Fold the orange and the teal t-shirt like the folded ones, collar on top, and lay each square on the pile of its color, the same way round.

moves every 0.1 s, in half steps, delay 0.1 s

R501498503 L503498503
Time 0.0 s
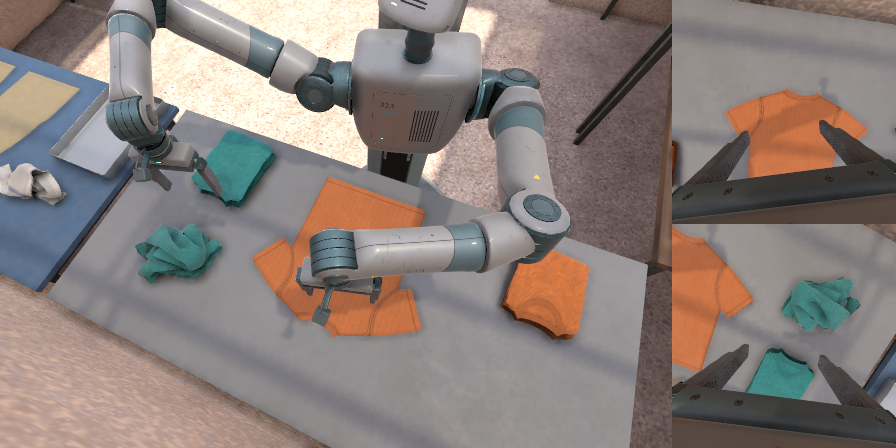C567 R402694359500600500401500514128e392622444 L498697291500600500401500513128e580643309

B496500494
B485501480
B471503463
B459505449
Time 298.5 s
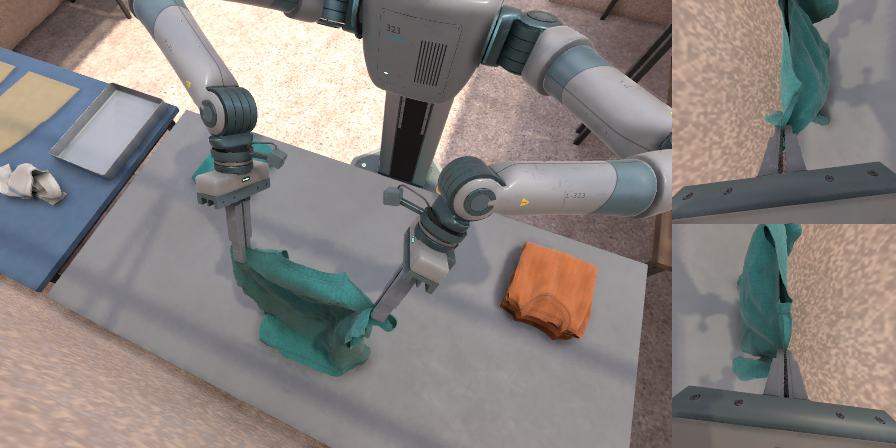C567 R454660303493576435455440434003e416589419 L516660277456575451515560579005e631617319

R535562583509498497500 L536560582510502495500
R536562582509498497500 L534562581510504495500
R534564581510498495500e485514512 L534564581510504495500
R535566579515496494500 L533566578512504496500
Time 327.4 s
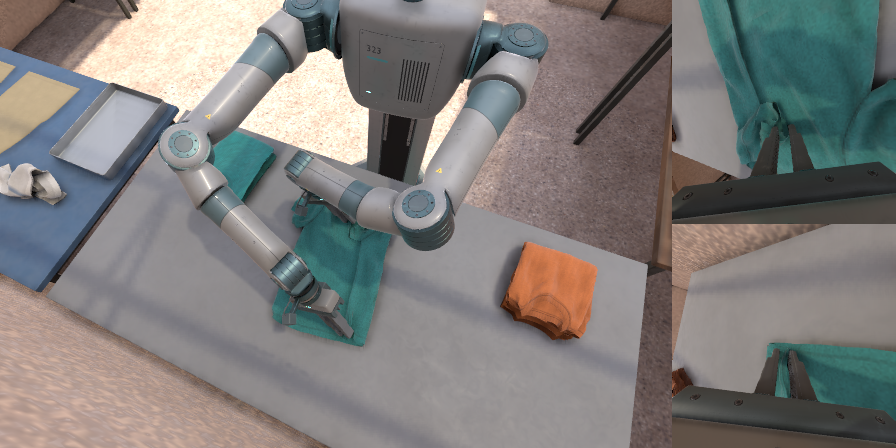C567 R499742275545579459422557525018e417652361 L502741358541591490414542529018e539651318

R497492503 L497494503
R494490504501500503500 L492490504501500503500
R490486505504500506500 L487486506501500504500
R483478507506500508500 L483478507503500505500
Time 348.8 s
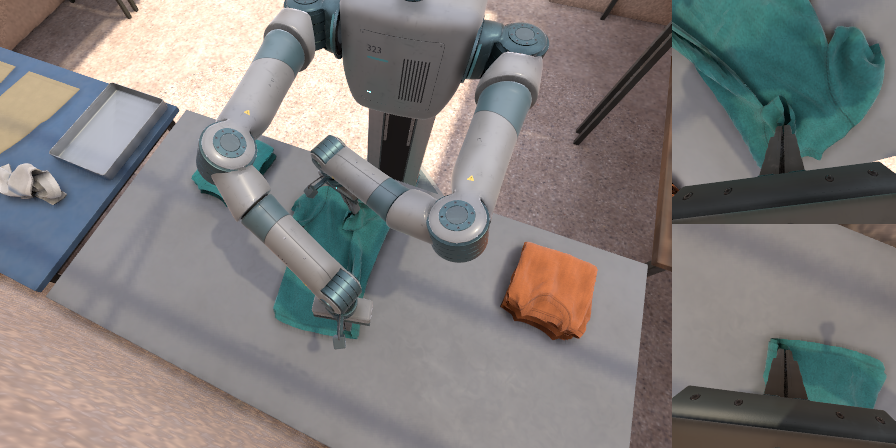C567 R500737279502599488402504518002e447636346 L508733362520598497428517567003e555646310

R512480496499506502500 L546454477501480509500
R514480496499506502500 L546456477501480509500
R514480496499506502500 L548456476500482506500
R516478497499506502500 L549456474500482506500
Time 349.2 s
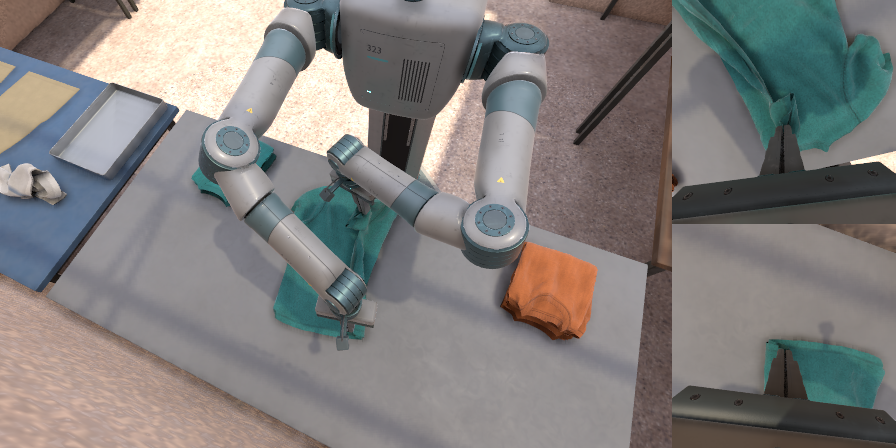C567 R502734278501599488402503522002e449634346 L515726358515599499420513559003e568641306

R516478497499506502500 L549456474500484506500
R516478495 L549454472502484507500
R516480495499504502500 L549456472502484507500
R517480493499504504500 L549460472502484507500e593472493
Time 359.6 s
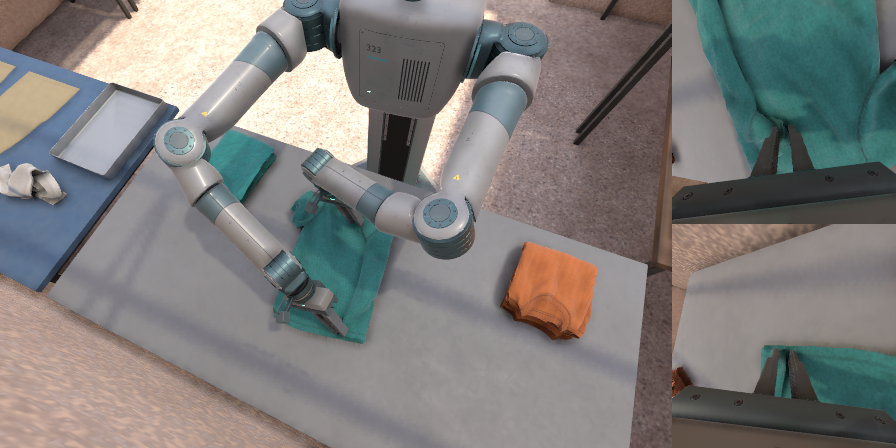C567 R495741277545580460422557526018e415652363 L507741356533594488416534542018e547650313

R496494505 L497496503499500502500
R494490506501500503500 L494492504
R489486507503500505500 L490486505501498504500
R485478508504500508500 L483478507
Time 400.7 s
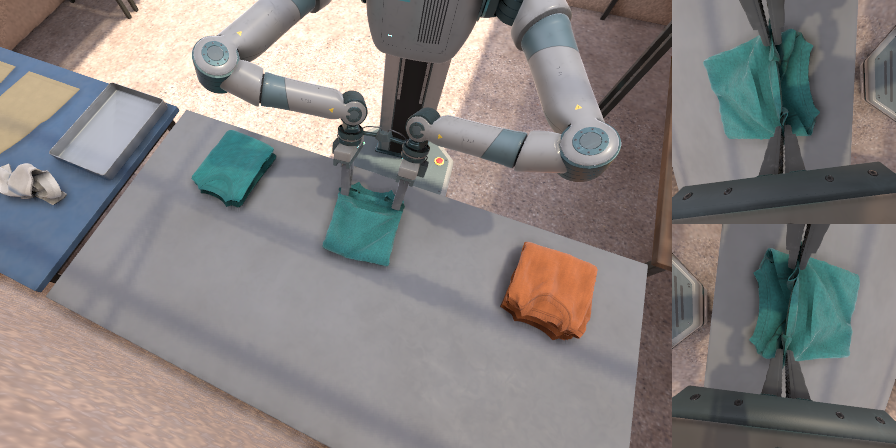C567 R500738379490591459468458415006e427648417 L537738366481591462528542586004e623656355

hold
hold
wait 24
R501502504497500501500 L501502503497500501500
R501506509 L503508505
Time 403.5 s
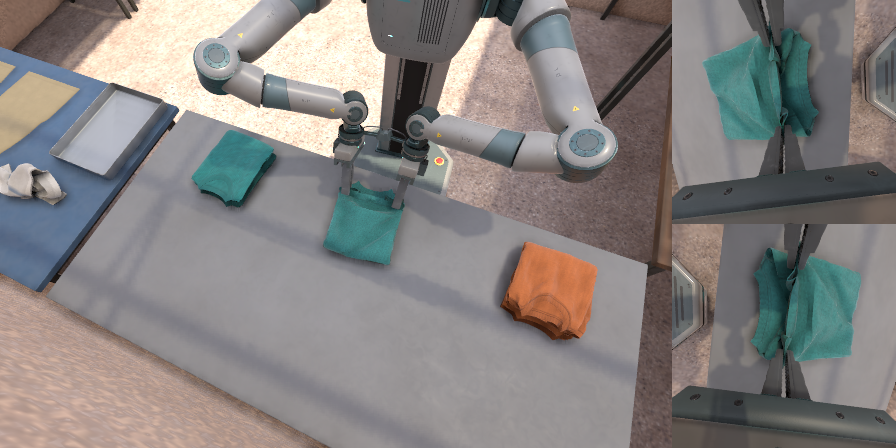C567 R500739380490591459468458415006e427648417 L537738367481590462528542586004e622657355

R503508511495500503500 L502510507496500501500
R505508510 L501510509496500501500
R503506509495500503500 L501508509496500501500
R503504509 L501504509
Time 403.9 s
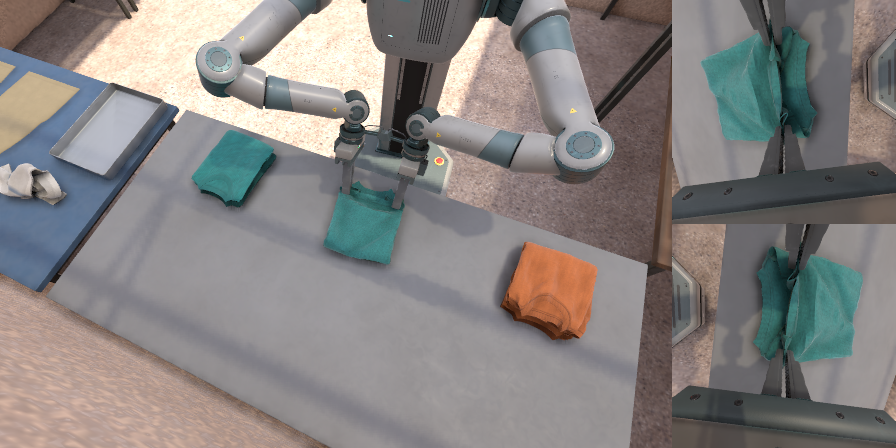C567 R500740381489589457468456416006e428650417 L537740368481590460528544585004e622659355

L502502507497500501500
R503500505498500499500
R501500503
hold
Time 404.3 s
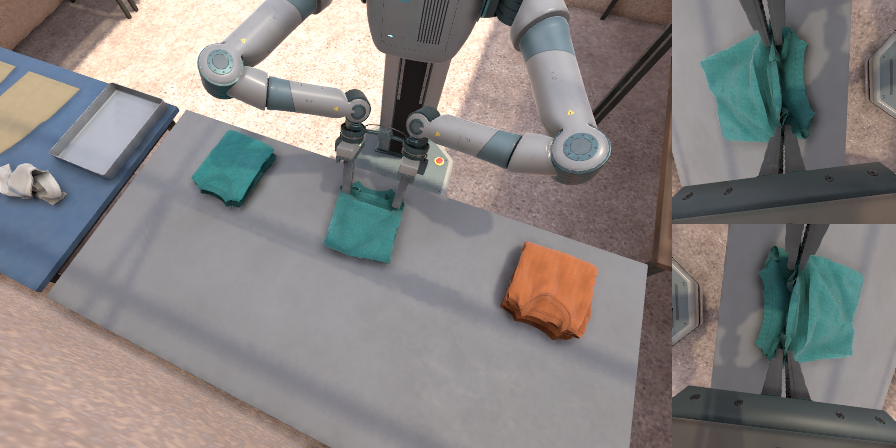C567 R500740382489589456468455417006e428651417 L537741369480589459528545585004e622660356

L500498500
hold
hold
L501498503499500502510
R501498503500500500503 L501496503500500500505
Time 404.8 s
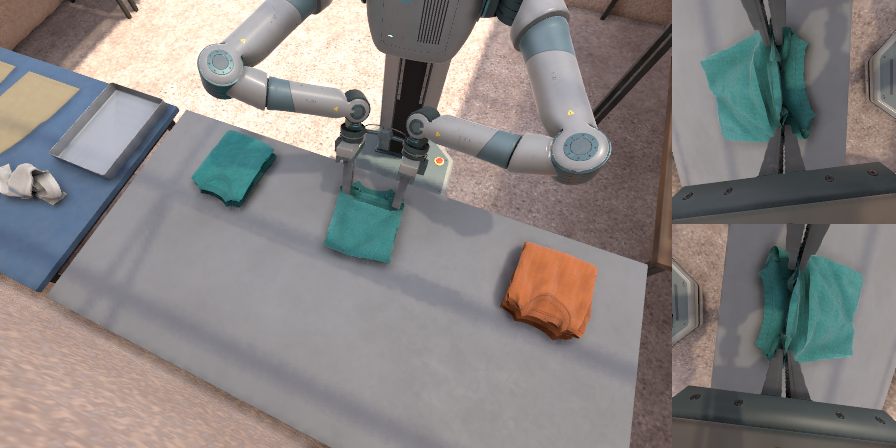C567 R500741382489589456468455417006e428652417 L537741368480589459527545585014e622660356

R501496504500500500511 L501496504500500500503
R502494507 L501496504
L502496507
R502496507 L503496509
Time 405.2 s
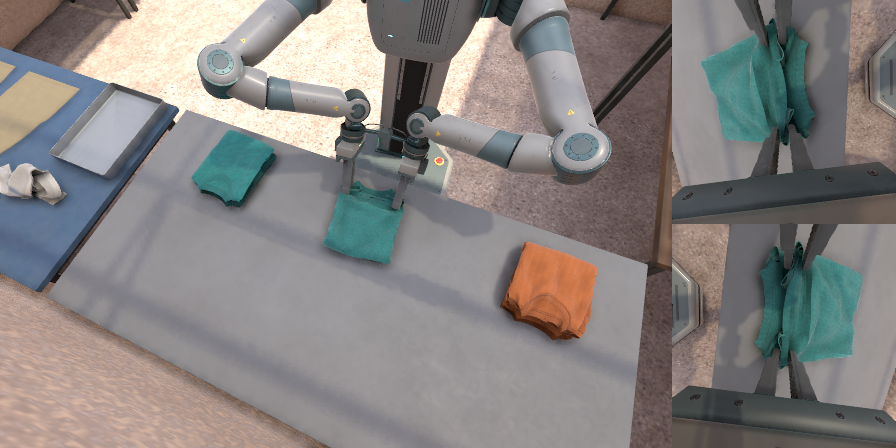C567 R500740382489589456468455417017e428651417 L537740369480589459527545585017e622660356

R503498509 L503496509
R504498512502500501500 L504498512
R506498515504500499500 L504498514503500499500
R507498517507500498500 L505500516505500497500
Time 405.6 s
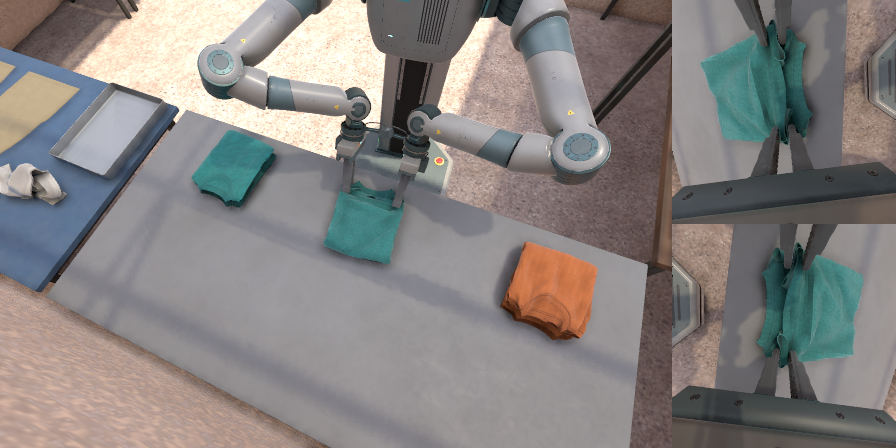C567 R501740384489589456468455416017e429652417 L538740370480589459527545585017e622660356

R506498519507500498500 L506500519508500496500
R506500521507500498500 L506500521508502496500
R506500521507500498500 L506498521509502499500
R506500519508498496500 L506498519507502498500
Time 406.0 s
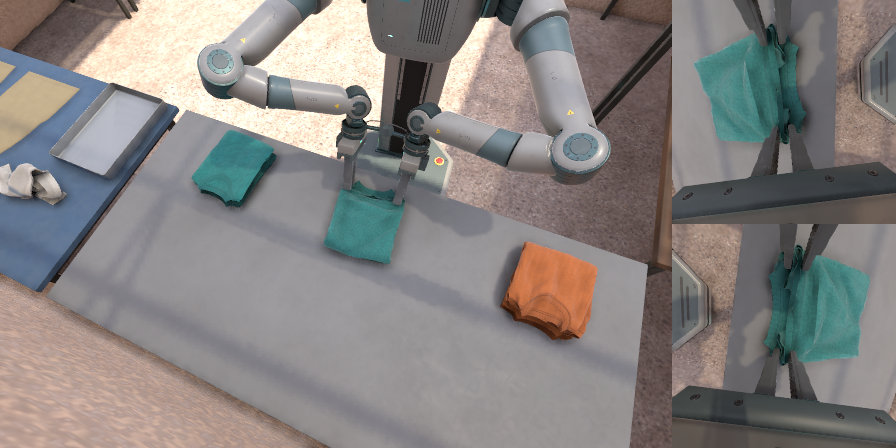C567 R502740386490591460468459415017e428651417 L539740373482591463529541587017e621660356

R505498516508498496500 L507498517509500497503
R504496514509494497500 L506496515510504495500
R504492512511492497504 L506494513512508496500
R503488511514488496500 L505488510513512494500
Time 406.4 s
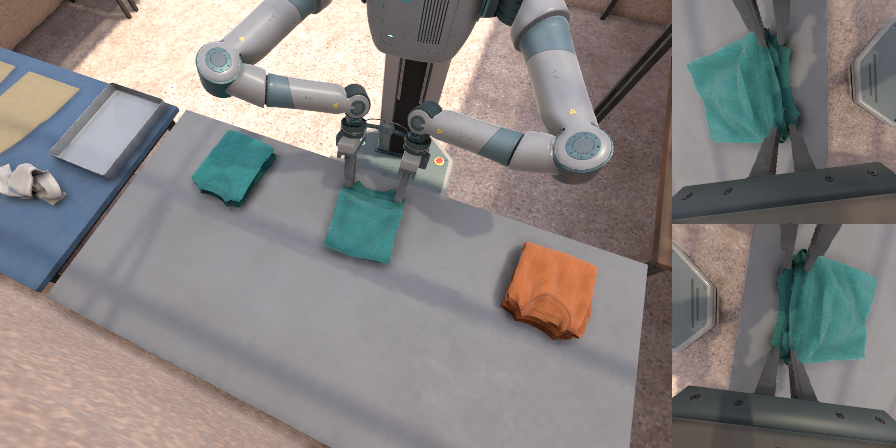C567 R502740389493593464469464412021e427650417 L540740375483593468531536588020e622658355

R503480511514488496500 L505480510515514494503
R501474509516486495500 L505472510515514494500
R501468509516486495504e485454512 L503466509515514494500e513456498
R499464508516486495500e485450514 L504464508515514494500
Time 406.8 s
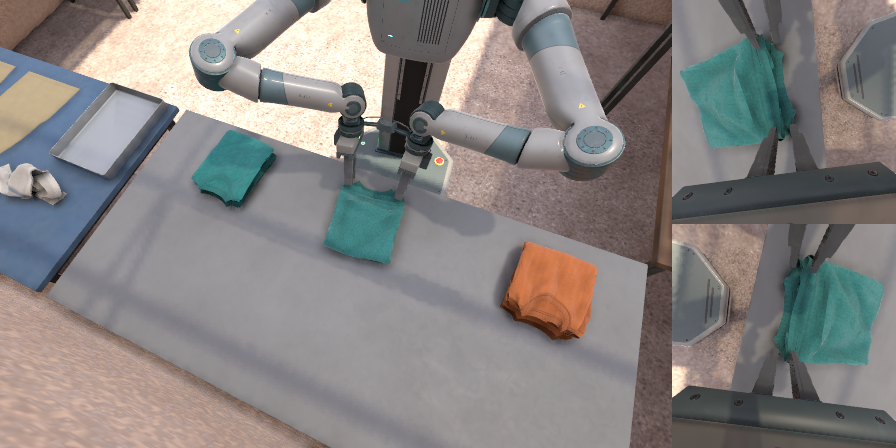C567 R503737390497596472475472407025e425645419 L540737377484596477539528588023e625653355

R500464506514486496500 L504464508513514494500
R501472504509490497500 L503472505510510495500
L501482504505506497503
hold
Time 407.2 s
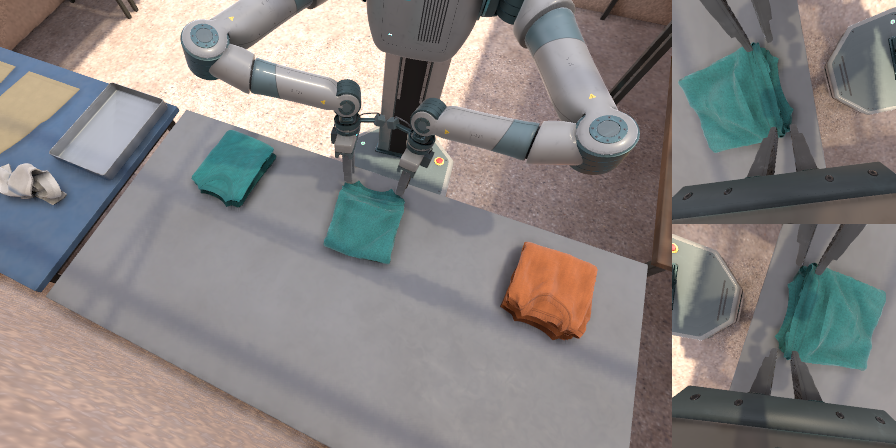C567 R503732391501598478480479404025e424639421 L541732377485598483545521587025e626647355

hold
hold
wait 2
R492500497502486501503 L506500496501514498500
R487500494504472501505 L510500489501530496504
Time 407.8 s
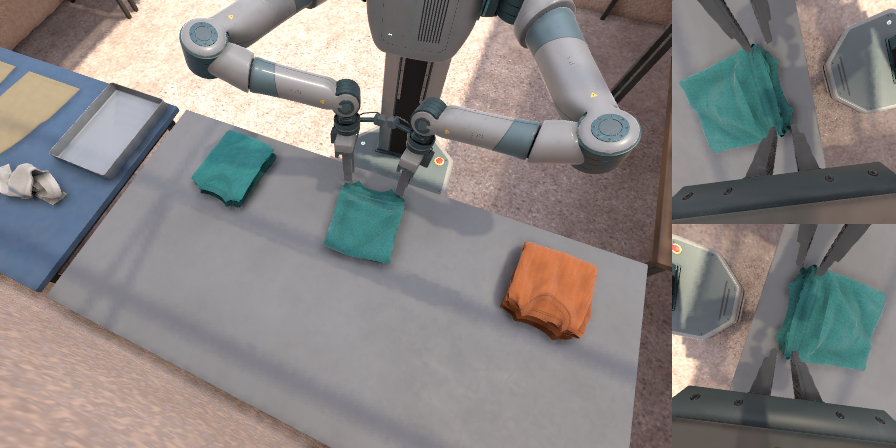C567 R502732390501598478482479404028e423638421 L541732377485598484546521586026e626647355

R483500488503460503500 L513502481501542496500
R483500488503456503503 L513502481501546496503
R485502489503454503500 L512502483501548496500
R486504491503454503503 L511504485499548496503
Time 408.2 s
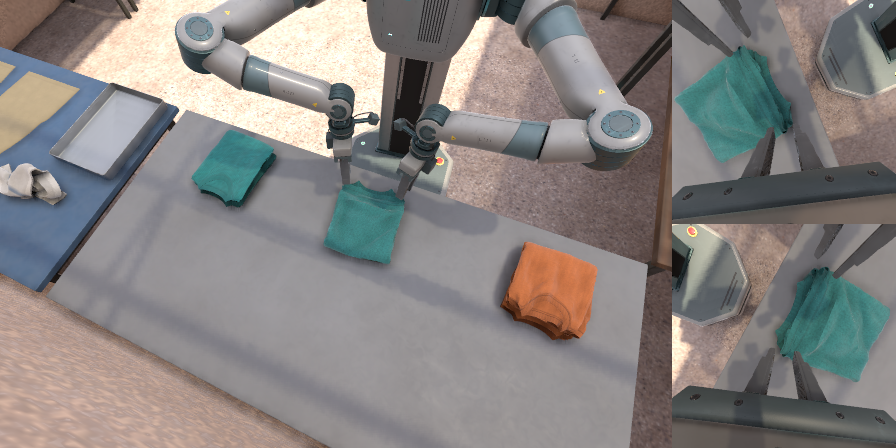C567 R500732388504598481504481402033e421636424 L543732374484598488566519573033e631645356

R489504490503454503500 L509504486499548496500
R489506490503454503503 L506506487500548494503
R492506493503454503500 L503506491502548494500
R494508494503456503500 L503506492502548494500
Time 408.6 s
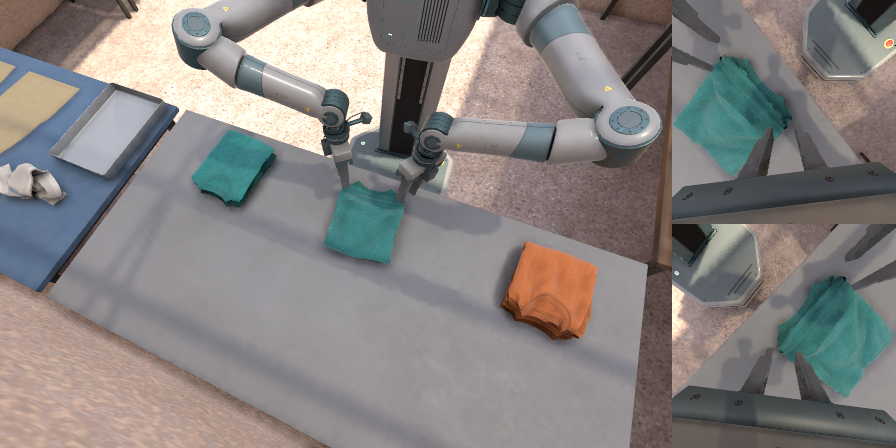C567 R498734387506599485529483406039e420635425 L544733372485599493583517553039e633643356

R497508497504464501500 L501508496501538496500
R499508497504474501500 L499510496501528498500
R499510497502480501500 L499512497501520498500
R501514496502484501500 L496514499500516500500
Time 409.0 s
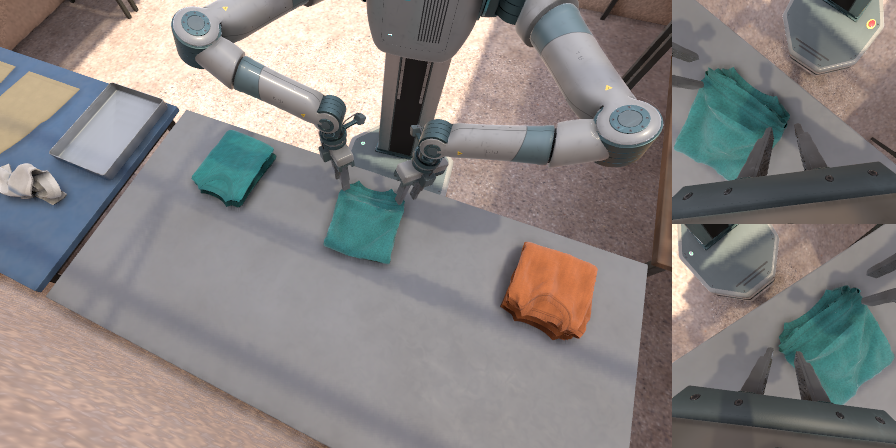C567 R497735386508599488545486412039e420635425 L544735371486599496592515537039e633643356

R503516497500486500500 L496516501500514500500
R503516497500488500500e512506489 L495516503500514500500
R503512499499490502500 L497512503
R502506501
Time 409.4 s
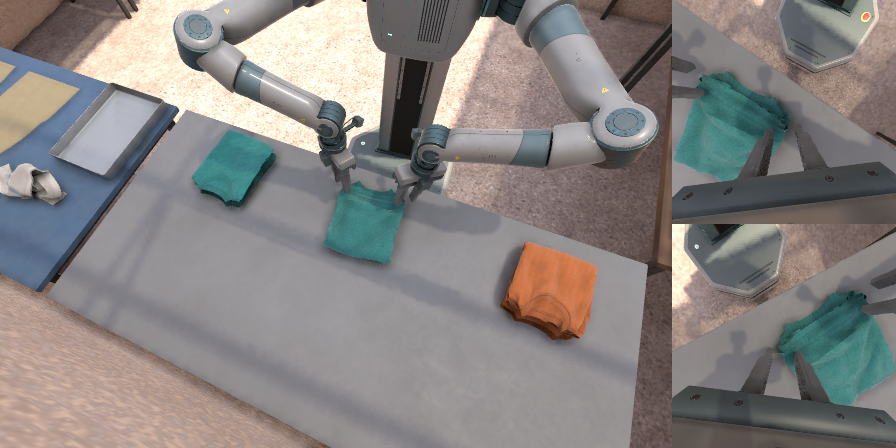C567 R498738385509599489551486415039e421635424 L543738371486599498594514530039e632645356

hold
R501498503500500500500
R501498503
hold
R502500501 L500500500
R504508501 L499508502
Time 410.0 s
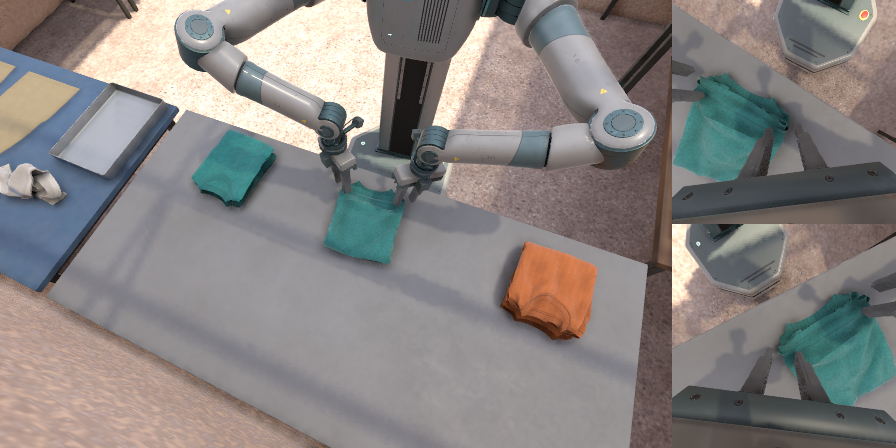C567 R498738385508599489552486416039e421635423 L543738371486599498595514529039e632645356

R506518502 L499518502499500497500
R506526502 L499526504e484510497
R506528502 L497528503
R504524501 L497524503
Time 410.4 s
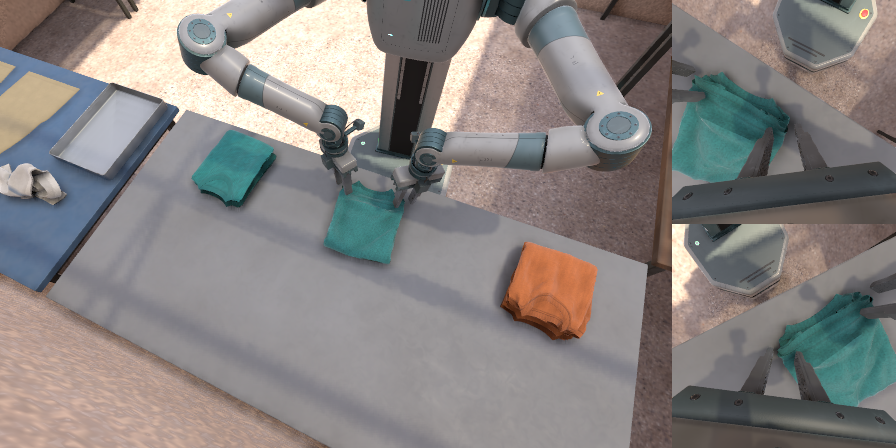C567 R499742385508599489552486416039e422638422 L543742371487599497595513529039e630646356

R504518501 L497518501
R501514503 L499514502
R501512503502500501500 L501512503
R499512502 L501510503
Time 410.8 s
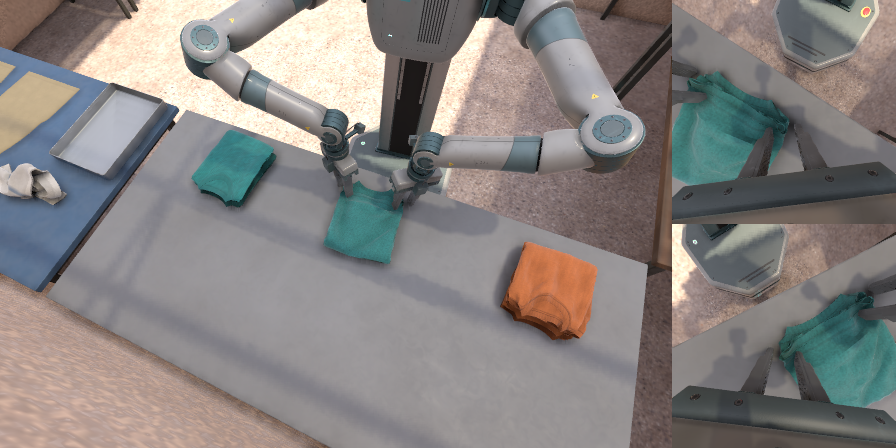C567 R499745385508599489552486416039e423640422 L542744371487599497595513529039e629648356

R499512502 L500510500
L500508500
hold
L502506501501500498503
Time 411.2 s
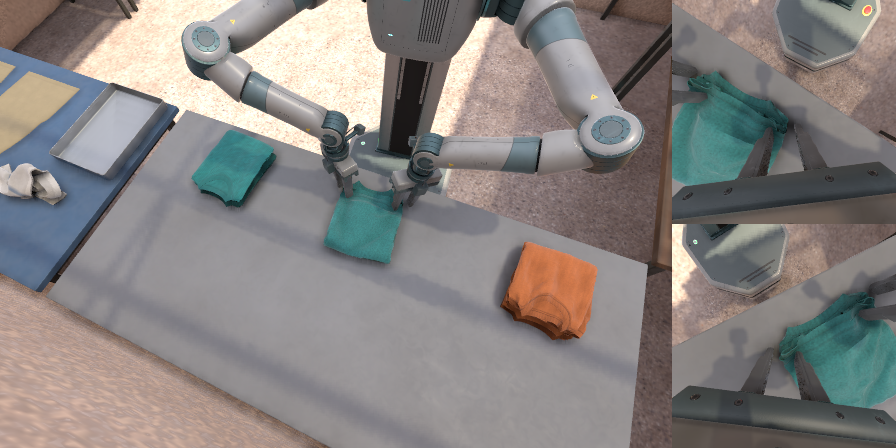C567 R499745385508599489552487416039e423641421 L542745371486599497595514529039e629649356

L502506501503500499503
hold
hold
hold
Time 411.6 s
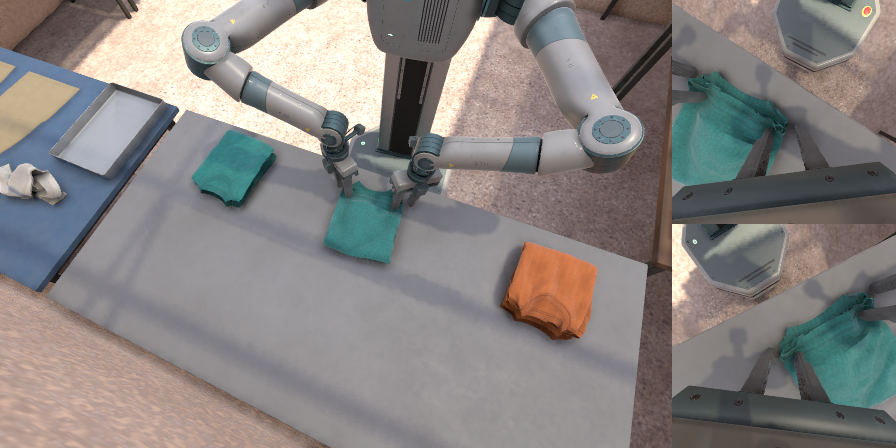C567 R499745385508599489552486416039e423641421 L542745371486599498595514529042e629649356

hold
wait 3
R502506501498500499497 L497506501499500502494
R503504497494500498492 L496506501498500506489
R503506497495500496500 L496506501498500506500
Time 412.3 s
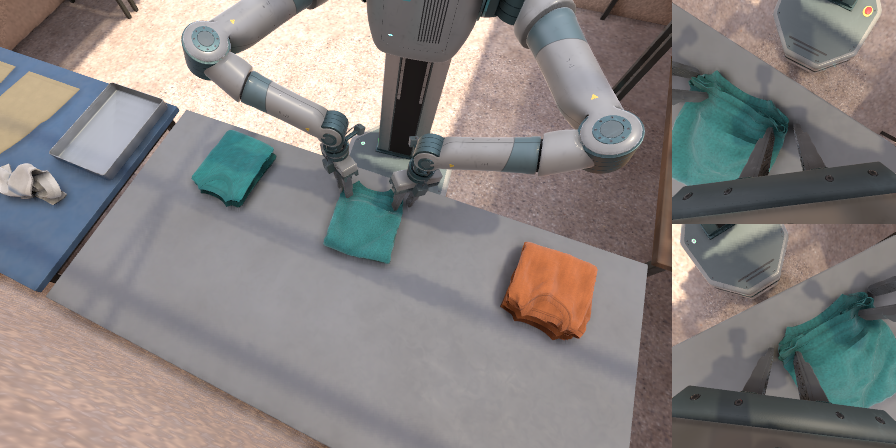C567 R499745384509599488552485416032e422641422 L542745370485599497594516529031e630649356

R503504497495500496492 L497506501498500506494
R504504495493500496500 L496506501498500506500
R503506497493500496495 L496506501497500508493
R506506496491500495500 L494506500497500509500
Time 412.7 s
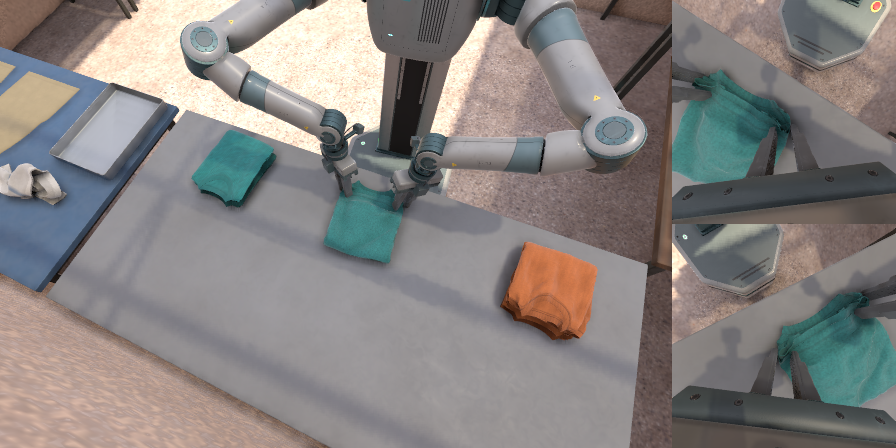C567 R500745383512598484552480417020e421642423 L541745370480598496594520529020e632650356

R506504496489500494494 L496506501496500511494
R506504496488500492500 L494506500496500513500
R504506495486500491494 L494506500497498516494
R504506495486500491500 L494506500496498518500
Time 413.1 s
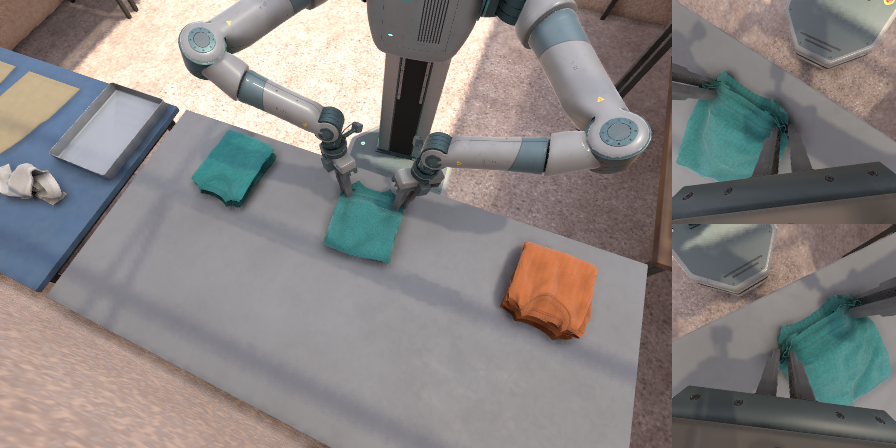C567 R500745382515596477551473418011e418645426 L539745370473596493592528528012e636652357

R503506497486500491495 L496506501497500516494
hold
hold
hold
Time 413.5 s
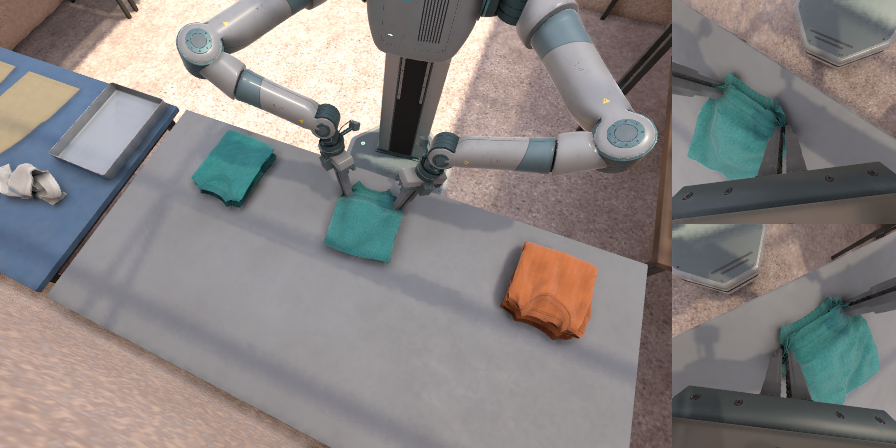C567 R501745382519594471550466420008e416647429 L539745370467594492590534528006e640655358

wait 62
R500502500 L499504502
R500498500 L500500500
R500494500 L500494500
R500490500 L501490498
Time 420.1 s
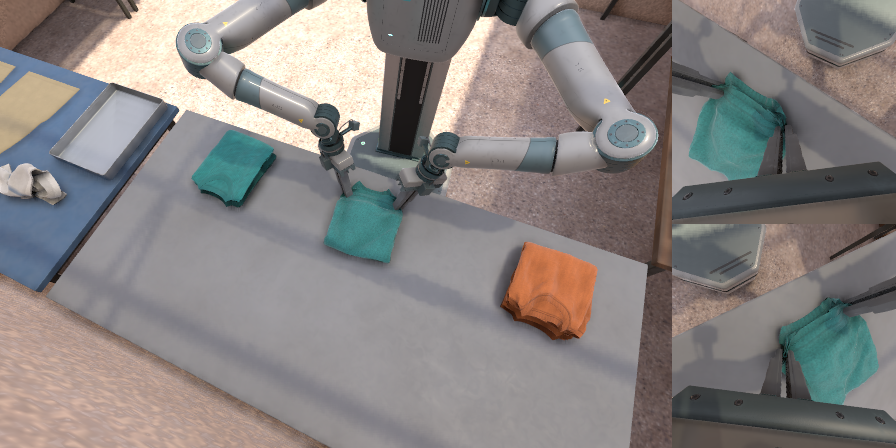C567 R501745382519594471550466420007e415647429 L539745370466594492590535528006e640654358

R498486499 L501486498500500500490
R499482497 L499482497
R499478497 L499480497
R497476495 L499478496
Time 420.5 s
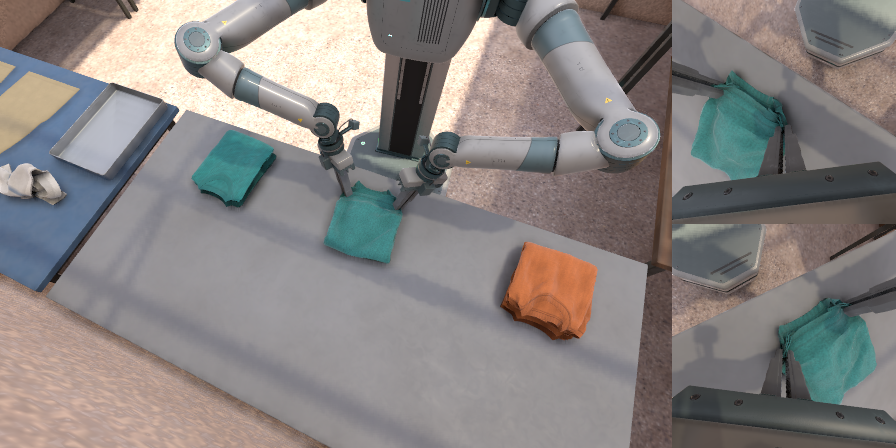C567 R501743381519594472550466420007e415645429 L539743369467594492590534528005e640653358

R496476492 L498476493
R497474491e501474498 L497474489e500490500
R496472488 L496472486e494478498
R496470488 L496470486
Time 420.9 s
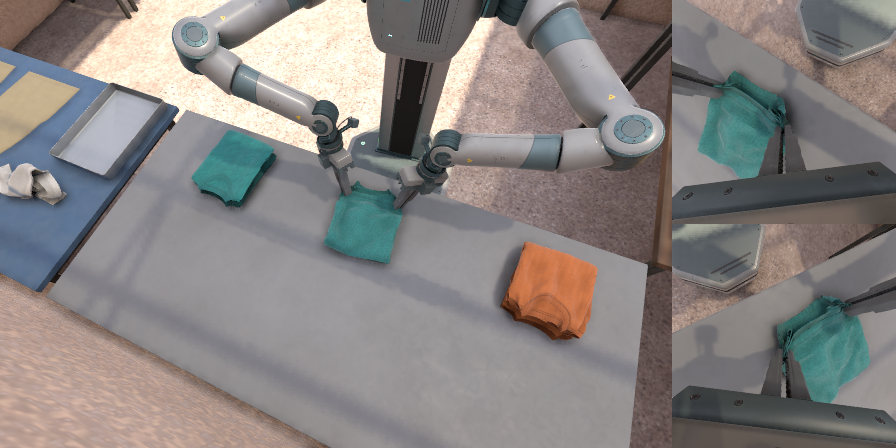C567 R500739380519594472550466420007e415642430 L538739367467594492590534528005e641650358

R497478491 L497476491
R497486495
hold
hold
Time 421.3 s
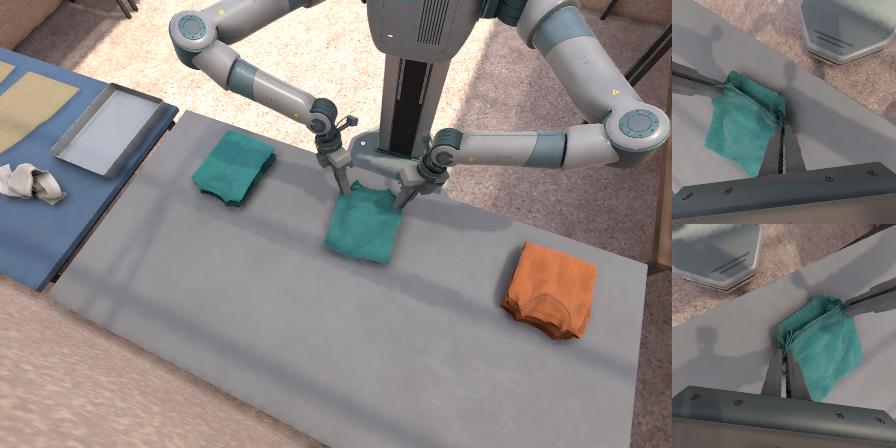C567 R499736378519594472550466420007e415639430 L538736366467594492590534527005e640647358

hold
R502510507 L503510505
R504522512 L503520509
R507530517 L504526514
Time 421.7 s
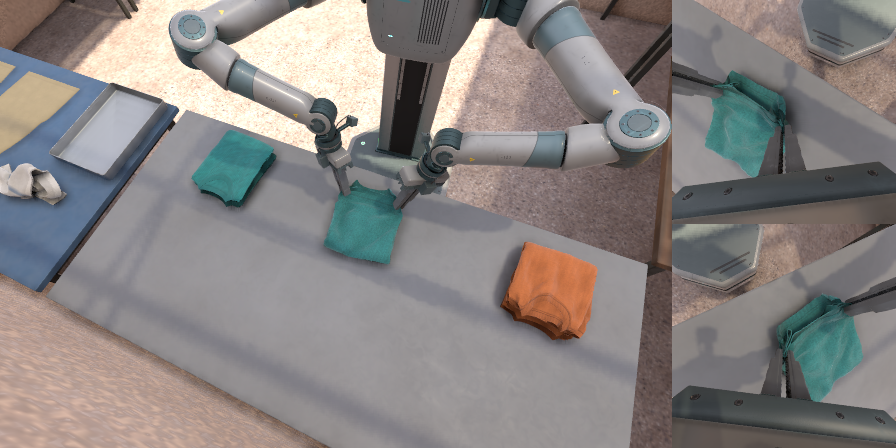C567 R500737379519594472550466420007e415640430 L538737366467594492590534528005e640648358

R507532517 L504528514
R507528517 L506526515
R506524515 L506522515
R505518510 L506516515
